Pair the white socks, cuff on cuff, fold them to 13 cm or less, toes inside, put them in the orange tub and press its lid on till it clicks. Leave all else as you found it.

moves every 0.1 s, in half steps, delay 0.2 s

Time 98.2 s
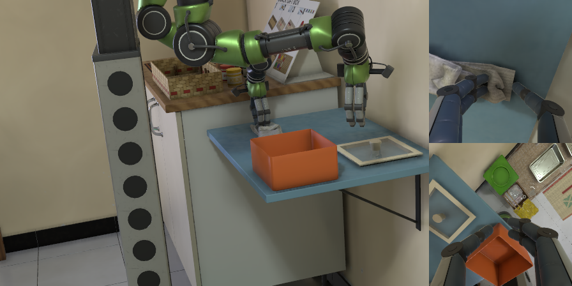C517 R580608634500600500458500409024t500479645i512520646m488520646e489555641 L527645774502600493474507596039t500528646i512472647m488472647e453552747

L501500492t500494500i500505500m500505500
L501500492t500494500i500505500m500505500
L501500492t500494500i500505500m500505500
L501500492t500494500i500505500m500505500
L500500494t500494500i500505500m500505500
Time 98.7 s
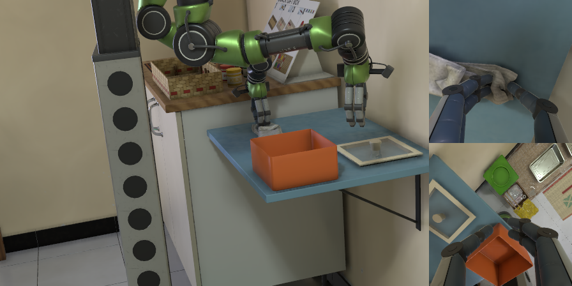C517 R580608634500600500458500409024t500479645i512520646m488520646e489555641 L527645772502600493474507596023t500519646i512479647m488479647e453552747

L500500494t500494500i500505500m500505500
L501500492t500494500i500505500m500505500
L501500492t500494500i500505500m500505500
L501502492t500494500i500505500m500505500
L498502494t500493499i500505500m500505500
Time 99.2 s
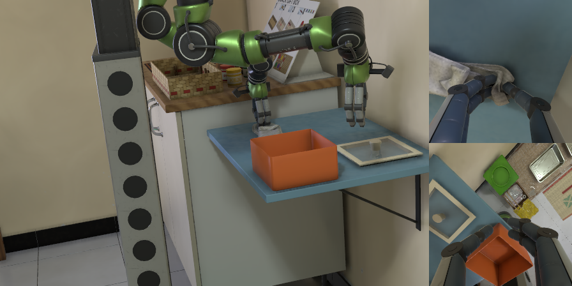C517 R580608634500600500458500409024t500479645i512520646m488520646e489555641 L528645770502600493475507596008t500511646i512486647m488485647e453552748

L498498494t500493499i500506500m500506500
L499480492502502498500t500497499i500506500m500506500
L499460486504504498500i500507499m500507499
L500440472510508499500i500508499m500508499
L499430458516514497500i500509498m500509498
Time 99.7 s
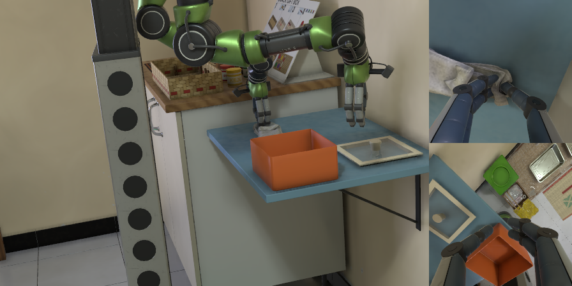C517 R580608634500600500458500409024t500479645i512520646m488520646e489555641 L528643769502600494475506597002t500508647i512489648m488489648e453552749

L499432442524520498500i500509498
L500442428528526496500t500490496i500507497m500507497
L501458416532530499500t500480490i500514493m500514493
L501474410536532499500t500472484i500520489m500520489
L502496408536530501500t500470482i500523488m500522488
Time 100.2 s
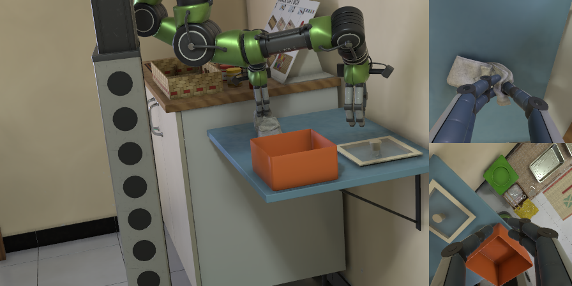C517 R580608634500600500458500409024t500479645i512520646m488520646e489555641 L528630758504599510488491599001t500510648i512493648m488493648e449550757

L503516412534528503500
L502536430528524504500
L500546448522518504500
L498546470
L497540484506504500500
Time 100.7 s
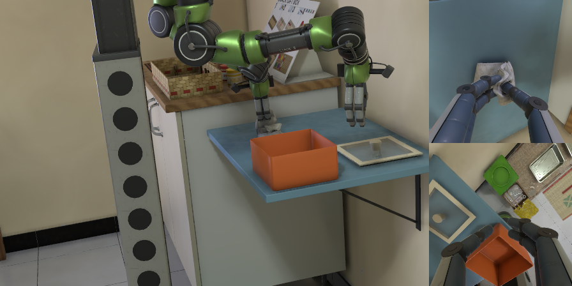C517 R580608634500600500458500409024t500479645i512520646m488520646e489555641 L529631741507594533509466594000t500509647i512493648m488494647e464553762

L498526494
L498514498
hold
hold
hold
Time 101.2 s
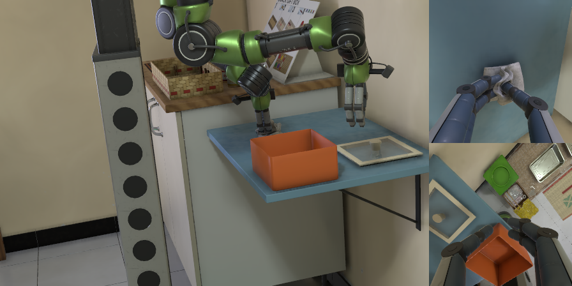C517 R580608634500600500458500409024t500479645i512520646m488520646e489555641 L529638738508593537512462592000t500509647i512493648m488494647e470554757

L498502500i500521488m500520489
L498504498t500481489i500513492m500512493
L497506492498502502500t500499496i500498497m500497498
L495508486496502502500t500512499i500487500m500486500
L494508477492500501500t500514500i500486500m500485500
L494506471488500501500t500515501i500485501m500485501
L493502465486500503500t500506500i500494500m500494500
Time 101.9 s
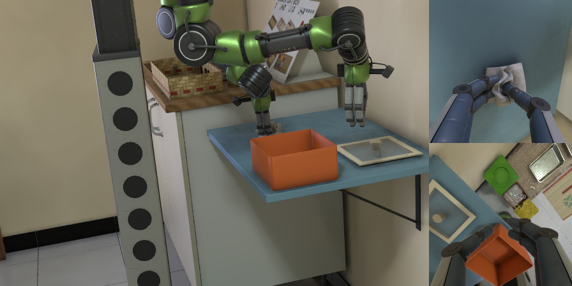C517 R580608634500600500458500409024t500479645i512520646m488520646e489555641 L529639737508593536512463592004t500511645i512490646m488490646e471554757

L493498463482500505500t500501500m500499500
L493488465480500504500i500501500
L494476471475502506500
L499458488471510508500
L506444504467520511500
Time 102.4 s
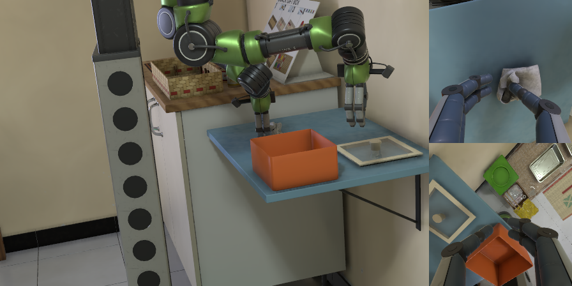C517 R580608634500600500458500409024t500479645i512520646m488520646e489555641 L528639729505597526513474596028t500523645i512478647m488478646e471554757

L510438527469534512500
R498498502 L513440543473544508500
L510454553484548505500
L508468551492544501500
L503482534498530498500
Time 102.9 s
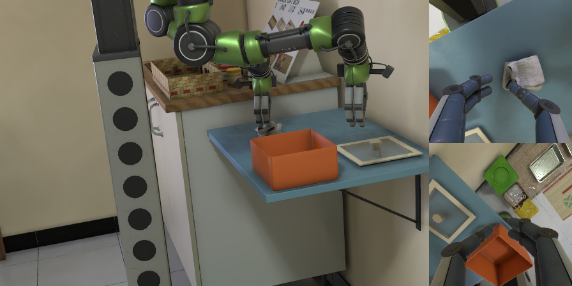C517 R580608634500600500458500409024t500479645i512520646m488520646e489555641 L530629730500600503531497595027t500522646i512479647m488479646e460552765

L501492518500516498500
hold
hold
hold
L500500504500514498500t500504500i500496500m500496500
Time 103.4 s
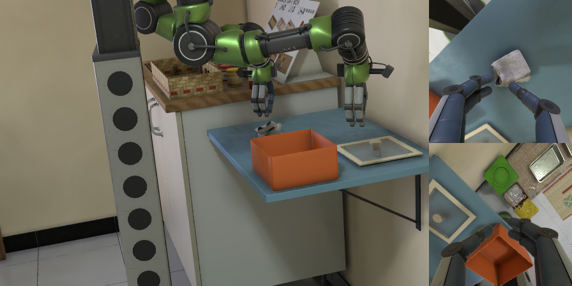C517 R580608634500600500458500409024t500479645i512520646m488520646e489555641 L531624737499600499550501587027t500522646i512479647m488479646e451550767

L501502510500532500500t500513500i500487500m500487500
L501504516500550500500t500520500i500479500m500479500
L502508520500562498500t500525500i500474500m500474500
L502512522500570498500t500527500i500472500m500472500
L502518524500574498500t500528500i500476500m500473500
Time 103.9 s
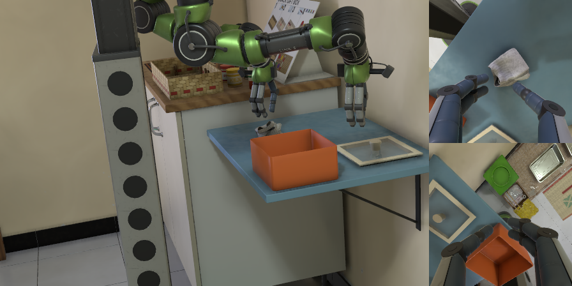C517 R580608634500600500458500409024t500479645i512520646m488520646e489555641 L531625738499600500563501578048t500533646i512468647m488469647e448549767

L504524526500578498500t500518500i500479500
L504528526498576498500t500512499i500487499m500488499
L504528522498570498500
L505528518500558496500
L503534514500538496500
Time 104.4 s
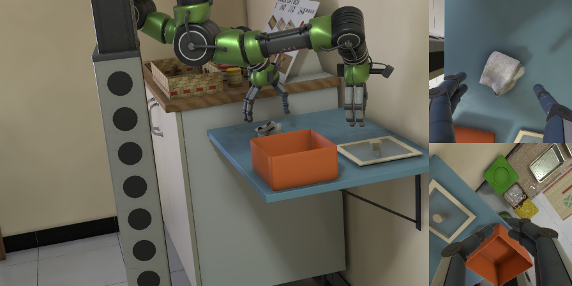C517 R580608634500600500458500409024t500479645i512520646m488520646e489555641 L532629743499600500594502533116t500567646i512433647m488434647e439546763

L501544508t500501500m500499500
L500548504
L500548500
L498544500
L498536500
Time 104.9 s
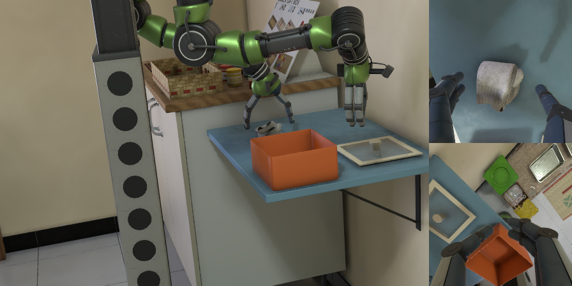C517 R580608634500600500458500409024t500479645i512520646m488520646e489555641 L533638746500600500600500507122t500570645i512431647m488431646e438546757

L498522500
L498510500
hold
hold
hold
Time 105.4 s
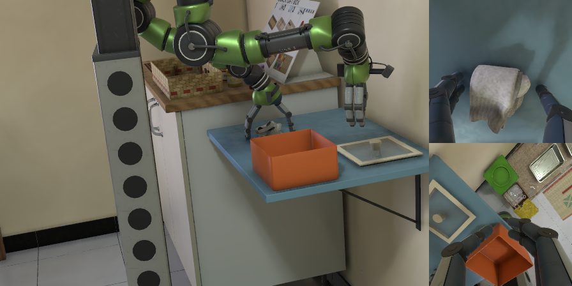C517 R580608634500600500458500409024t500479645i512520646m488520646e489555641 L533645746500600500600500507122t500570645i512431647m488431646e440547756

L498502502t500491500i500509500m500509500
L498506502t500488500i500512500m500512500
Lt500488500i500512500m500512500
L500504500t500489500i500512500m500512500
Lt500489500i500512500m500512500
Lt500489500i500512500m500512500
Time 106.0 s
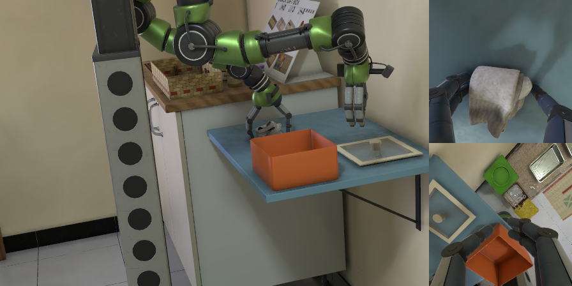C517 R580608634500600500458500409024t500479645i512520646m488520646e489555641 L533645746500600500600500507098t500558646i512443647m488443647e441547756

Lt500489500i500512500m500512500
Lt500489500i500512500m500512500
Lt500489500i500512500m500512500
Lt500488500i500512500m500512500
Lt500488500i500512500m500512500
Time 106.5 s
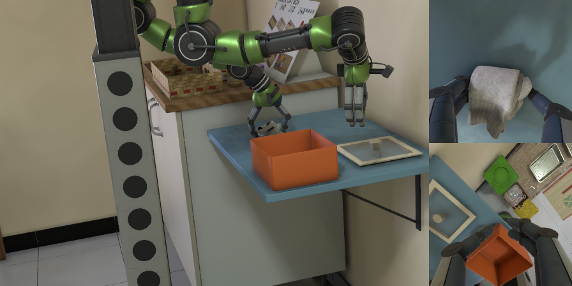C517 R580608634500600500458500409024t500479645i512520646m488520646e489555641 L533645746500600500600500507066t500542646i512458646m488460647e441547756

Lt500488500i500512500m500511500
Lt500497499i500502500m500502500
Lt500493498i500505499m500505499
Lt500493498i500505499m500505499
L498500500
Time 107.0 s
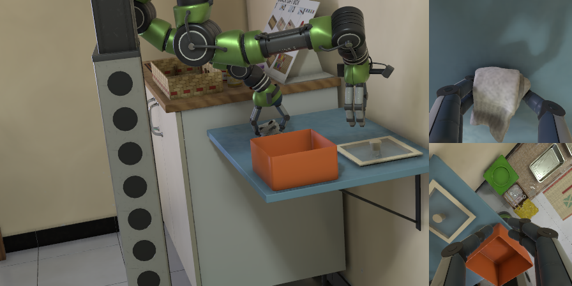C517 R580608634500600500458500409024t500479645i512520646m488520646e489555641 L533645746500600500600500507041t500530645i512472646m488472647e441547756

L498496500
L498492500t500497500i500503500m500504500
L498488500t500497500i500503500
L500482500t500497500i500503500
L500474500m500502500
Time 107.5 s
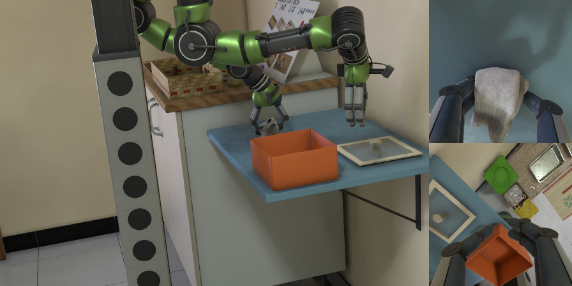C517 R580608634500600500458500409024t500479645i512520646m488520646e489555641 L533645746500600500600500507029t500523644i512476646m488478646e441547756

L498466500
L498448494t500500501
L499428486t500501501
L502402476500498500500
L503386464
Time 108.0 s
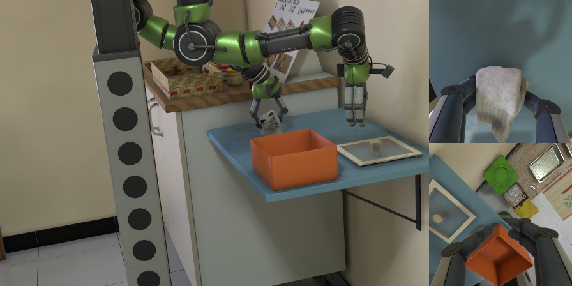C517 R580608634500600500458500409024t500479645i512520646m488520646e489555641 L533637745500600500600500507025t500521645i512478646m488480646e438546757

L505384442500496500500
L505396418500496500500m500499500
L509424392500494500500i500500501
L512454373500494500500
L513480361500492500500
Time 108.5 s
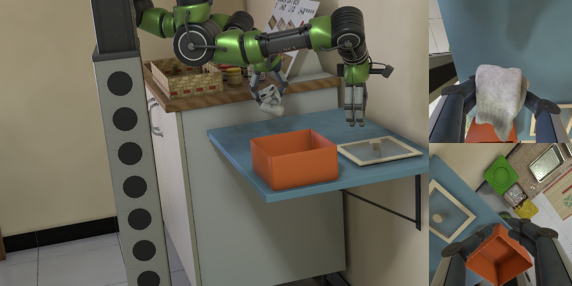C517 R580608634500600500458500409024t500479645i512520646m488520646e489555641 L534615734501600500600499509026t500522645i512478646m488480646e438545767

L514494355500492502500
L512498354500492502500
L512500354500492502500
L510500356500492500500
L512500358498492500500
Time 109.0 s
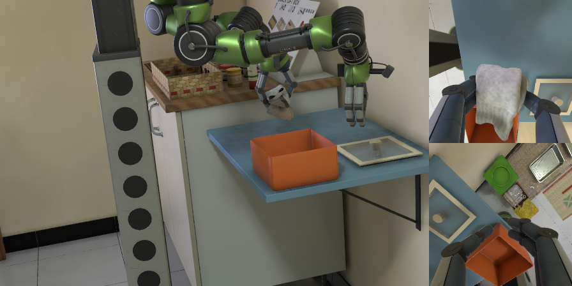C517 R580608634500600500458500409024t500479645i512520646m488520646e489555641 L538611704500600500599500515026t500522645i512478647m488479646e461552768

L511500364498494500500
L510500374498494500500
L509498390500494500500
L508498404500494500500
L506498422
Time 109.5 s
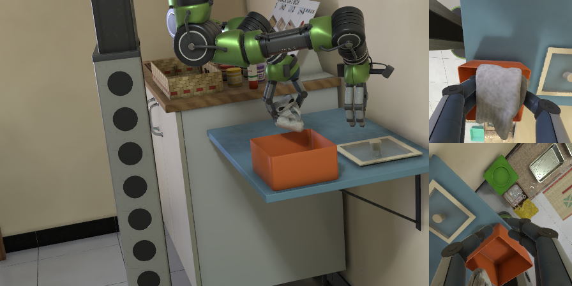C517 R580608634500600500458500409024t500479645i512520646m488520646e489555641 L541612675501600500598499520026t500522645i512478647m488479646e478555748

L503498438
L501498462498498500500
hold
hold
hold
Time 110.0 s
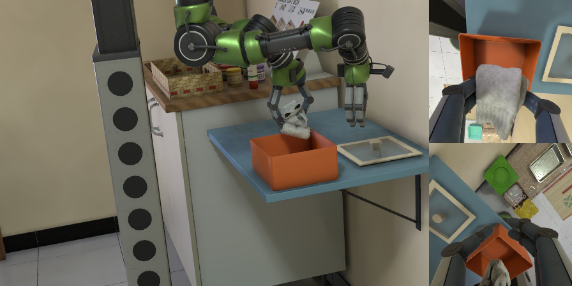C517 R580608634500600500458500409024t500479645i512520646m488520646e489555641 L542612660501600501597499523026t500522645i512478647m488479646e485553733

hold
hold
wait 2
L498522502
L498544502
L496570504
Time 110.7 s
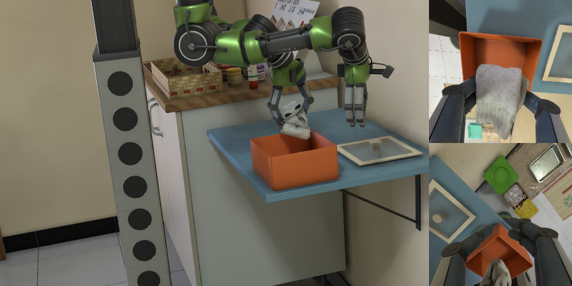C517 R580608634500600500458500409024t500479645i512520646m488520646e489555641 L542612660501600500597499523026t500522645i512478647m488479646e486552733

L496582504
L496590504500500502500
L498588502
L498578502
L498566502498500500500
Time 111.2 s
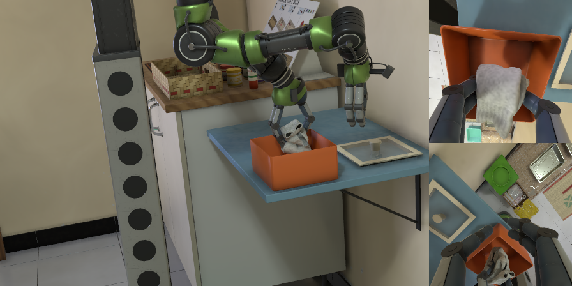C517 R580608634500600500458500409024t500479645i512520646m488520646e489555641 L542626660500600501597500523026t500522645i512478647m488479646e486552731

L498554504
L498542504
L498526502
hold
hold
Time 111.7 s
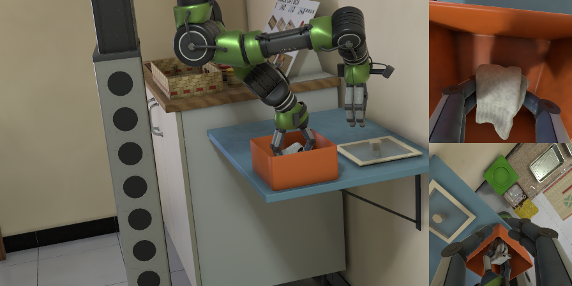C517 R580608634500600500458500409024t500479645i512520646m488520646e489555641 L542640660499600500597501523026t500522645i512478647m488479646e489551727

hold
hold
Rt500497500i500503500m500503500 L498496502t500501500
Rt500488500i500511500m500512500 L498492502t500507502i500493501m500494502
Rt500481500i500518500m500519500 L498490502t500523503i500478502m500477503
Ri500516500 L498490502t500535500i500466500m500465501
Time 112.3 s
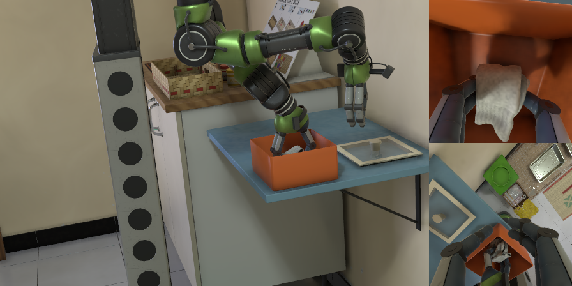C517 R580608634500600500458500409026t500478645i512521646m488521646e489555641 L542642660500600500597500523027t500523645i512478647m488479646e489551726

L498490502t500532499i500469499m500467499
L498488502
L498484502
L498474500t500502499i500496499m500497499
L498452500
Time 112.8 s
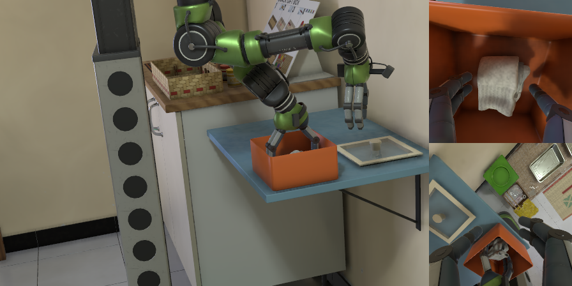C517 R580608634500600500458500409061t500460645i512538646m488539646e489555641 L542640660500600500597500523101t500560646i512442647m488442647e488551727

L498428502
L498398504
L497378512500498500500
L491378541500490500500
R500500506 L484396577500482500500
